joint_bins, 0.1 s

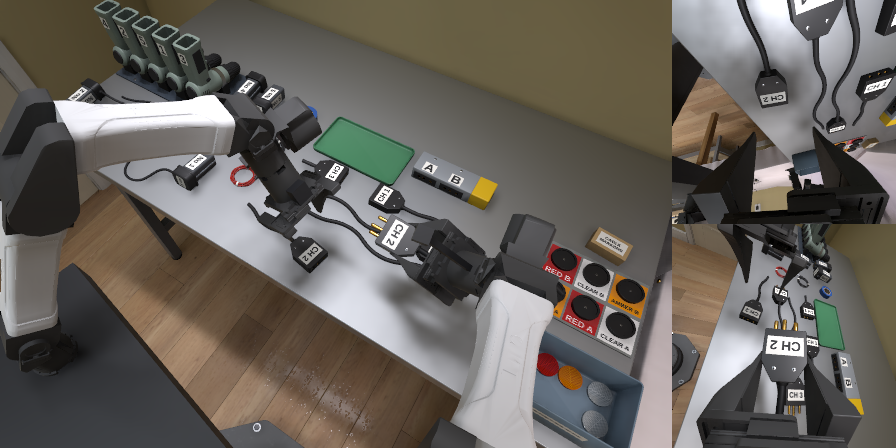R joints 14 53 57 45 44 99, 562 -13 952, 12 77 -63, 93 13 33, 54. L joints 11 33 82 52 61 -77, 498 166 891, 10 -51 -85, 99 0 11, 75. Camera 248 -155 1536, 38 36 -85, 68 -73 -1

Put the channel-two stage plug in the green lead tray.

128 128 128 128 128 128 151 128 122 125 128 126 135 254
